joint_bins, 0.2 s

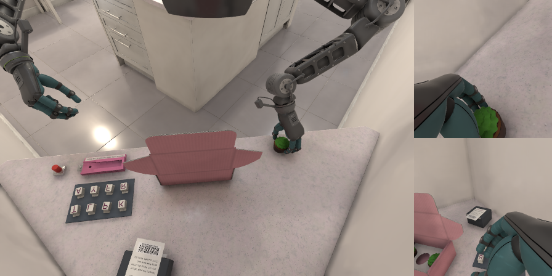R joints 26 89 -32 107 122 -43 5, 501 -351 252, -9 61 -78, 99 14 0, 30, tips 15 24 124, 24 69 125, 7 69 125, -10 40 66. L joints 65 63 -98 120 26 -80 108, 465 293 36, 0 0 -100, -81 -58 0, 52, tips 15 -12 125, 24 -79 126, 7 -79 126, -10 -40 65. Torso joints 386. Base. Camera 870 33 666, -55 -2 -83, -4 100 0

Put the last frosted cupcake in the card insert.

128 128 128 128 128 128 128 80 128 128 128 128 128 128 128 128 128 128 128 128 129 129 129 129 129 127 127 94 128 126 127 128 130 127 127 130 128 128 128 127 128 128 128 128
